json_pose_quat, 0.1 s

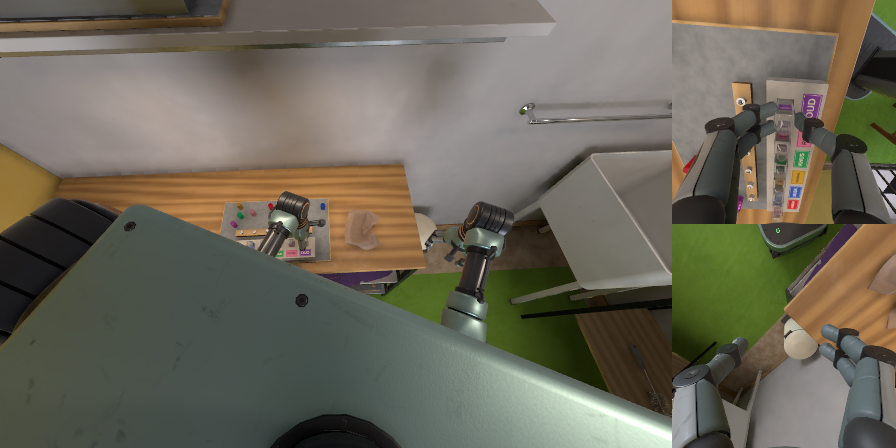R 453 -207 163, 0 0 -100, 32 95 0, 80, tips 0 -49 146, 12 48 146, -12 48 146. L 357 248 81, 0 0 -100, -90 -43 0, 16, tips 0 18 145, 12 -15 146, -12 -15 147. Base. Head 22 64. Camera 108 23 865, 40 16 -90, 37 -93 0
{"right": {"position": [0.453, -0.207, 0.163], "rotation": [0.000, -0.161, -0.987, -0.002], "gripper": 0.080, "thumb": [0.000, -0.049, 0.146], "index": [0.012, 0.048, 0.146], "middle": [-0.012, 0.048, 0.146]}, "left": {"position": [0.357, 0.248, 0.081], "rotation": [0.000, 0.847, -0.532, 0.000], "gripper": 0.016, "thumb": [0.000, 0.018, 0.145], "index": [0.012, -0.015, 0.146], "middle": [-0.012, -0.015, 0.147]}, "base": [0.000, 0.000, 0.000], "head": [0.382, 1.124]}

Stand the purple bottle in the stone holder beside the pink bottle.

{"right": {"middle": [-0.012, 0.049, 0.146]}, "left": {"position": [0.356, 0.248, 0.074], "gripper": 0.001, "thumb": [0.000, 0.006, 0.140], "index": [0.012, -0.005, 0.143], "middle": [-0.012, -0.005, 0.143]}, "base": [0.000, 0.000, -0.001], "head": [0.381, 1.124]}
